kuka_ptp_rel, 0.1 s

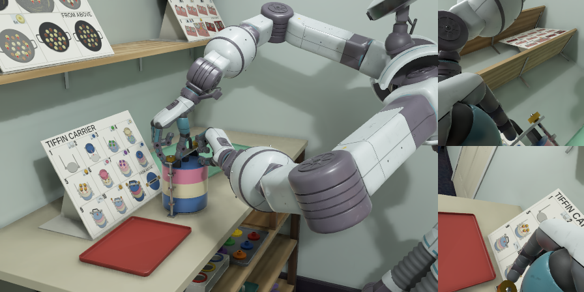R joints 135 18 -114 99 75 -44 54, 738 155 198, 0 0 -100, 79 61 0, 13, tips 22 34 153, 23 81 154, 9 54 92. L joints 92 65 -92 126 -60 -25 120, 664 78 181, 66 -51 -55, -32 48 -82, 4, tips 21 -41 153, 24 -75 155, 9 -54 93. Torso joints 457. Base. Camera 280 1416 635, 23 -93 -29, -97 -24 1

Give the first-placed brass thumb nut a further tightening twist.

R: PTP_REL {A1 -1.16, A2 -0.76, A3 1.65, A4 0.81, A5 -4.44, A6 -6.51, A7 10.55}
R: GRIP(0.0)
R: SET_thumb({thumb_x 0.7, thumb_y 1.1, thumb_z 0.0})
R: SET_index({index_x 1.2, index_y -1.9, index_z -0.1})
L: PTP_REL {A1 -0.17, A2 0.04, A3 0.07, A4 -0.04, A5 -0.30, A6 0.02, A7 0.25}
L: GRIP(18.6)
